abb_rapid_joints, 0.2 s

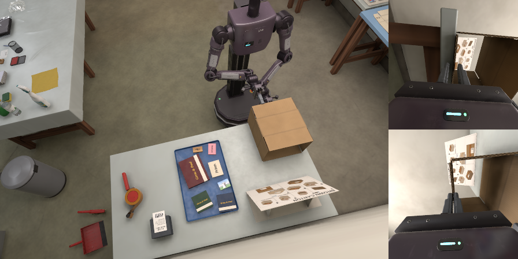R joints 15 22 -66 112 67 -24 -88, 540 -60 205, 100 -1 0, 0 0 -100, 3. L joints 12 15 -71 72 65 -3 -58, 541 63 0, 100 -1 0, 0 0 100, 20. Torso joints 752. Base. Camera 1275 -565 1492, -46 1 -89, 21 97 -10
T_ROB_R: MoveAbsJ [14.6,22.1,-65.6,112.4,67.2,-23.6,-88.5], vmax, fine, tool0;
T_ROB_R: g_MoveTo 2.6;
T_ROB_L: MoveAbsJ [11.6,14.7,-70.6,71.7,64.9,-3.3,-58.1], vmax, fine, tool0;
T_ROB_L: g_MoveTo 20.2;
Set_torso [751.8];
Set_base [0.0,0.0,0.0];

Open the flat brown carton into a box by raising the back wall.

T_ROB_R: MoveAbsJ [14.5,22.1,-65.5,112.4,67.4,-23.5,-88.7], vmax, fine, tool0;
T_ROB_R: g_MoveTo 0.0;
T_ROB_L: MoveAbsJ [10.8,15.4,-71.1,73.0,65.8,-3.1,-58.9], vmax, fine, tool0;
T_ROB_L: g_MoveTo 39.2;
